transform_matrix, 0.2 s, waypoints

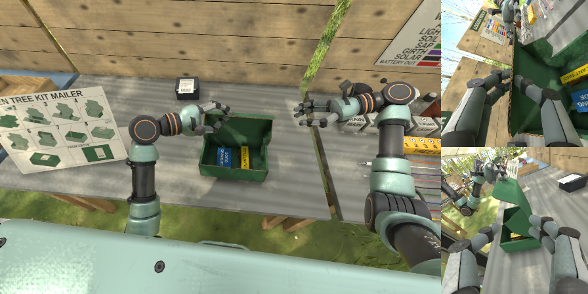R 535 -201 255, -10 94 -32, 96 0 -29, 49, tips 0 -34 145, 12 32 146, -12 32 146. L 495 37 273, 53 -81 -24, -42 -1 -91, 0, tips 0 6 144, 12 -10 146, -12 -6 147. Base. Head 7 56. Camera 121 7 660, 55 7 -83, 12 -99 0
right matrix: 0.275 0.956 -0.099 0.535 0.338 0.000 0.941 -0.201 0.900 -0.292 -0.323 0.255; gripper: 0.049; thumb: 0.000 -0.034 0.145; index: 0.012 0.032 0.146; middle: -0.012 0.032 0.146
left matrix: -0.734 -0.419 0.534 0.495 -0.586 -0.005 -0.810 0.037 0.342 -0.908 -0.242 0.273; gripper: 0.000; thumb: 0.000 0.006 0.144; index: 0.012 -0.010 0.146; middle: -0.012 -0.006 0.147
base: 0.000 0.000 0.000
head: 0.120 0.980

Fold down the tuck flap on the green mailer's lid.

right matrix: 0.271 0.957 -0.105 0.536 0.342 0.007 0.940 -0.201 0.900 -0.290 -0.325 0.255; middle: -0.012 0.033 0.147
left matrix: -0.784 -0.246 0.570 0.494 -0.588 -0.001 -0.809 0.037 0.199 -0.969 -0.144 0.256; thumb: 0.000 -0.012 0.134; index: 0.012 0.010 0.137; middle: -0.012 0.011 0.138
head: 0.118 0.980
